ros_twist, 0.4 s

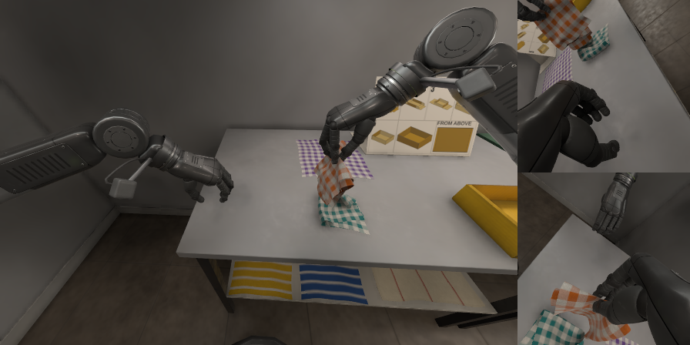R 481 -149 1047, 0 0 -100, 6 100 0, 0, tips 15 38 125, 22 51 126, 1 52 126, -12 47 121, -28 49 109. L 442 140 941, 13 2 -99, -17 98 0, 37, tips 15 -20 124, 21 -73 125, 4 -73 125, -13 -74 122, -28 -76 109. Base. Head 3 32. Camera 165 5 1273, 75 4 -66, 5 -100 -1

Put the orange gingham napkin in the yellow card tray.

right_twist: {linear: {x: -0.004, y: -0.018, z: 0.021}, angular: {x: 0.00, y: 0.00, z: 0.02}}
right_gripper: {position: 0.000}
right_thumb: {thumb_x: 0.000, thumb_y: 0.000, thumb_z: 0.000}
right_index: {index_x: 0.000, index_y: 0.000, index_z: 0.000}
right_middle: {middle_x: 0.000, middle_y: 0.000, middle_z: 0.000}
right_ring: {ring_x: 0.000, ring_y: 0.000, ring_z: 0.000}
right_little: {little_x: 0.000, little_y: 0.000, little_z: 0.000}
left_twist: {linear: {x: 0.000, y: -0.001, z: 0.000}, angular: {x: 0.00, y: 0.00, z: 0.00}}
left_gripper: {position: 0.038}
left_thumb: {thumb_x: 0.000, thumb_y: 0.000, thumb_z: 0.000}
left_index: {index_x: 0.000, index_y: 0.000, index_z: 0.000}
left_middle: {middle_x: 0.000, middle_y: 0.000, middle_z: 0.000}
left_ring: {ring_x: 0.000, ring_y: 0.000, ring_z: 0.000}
left_little: {little_x: 0.000, little_y: 0.000, little_z: 0.000}
cmd_vel: {linear: {x: 0.000, y: 0.000}, angular: {z: 0.000}}
head: {pan: 0.00, tilt: 0.00}
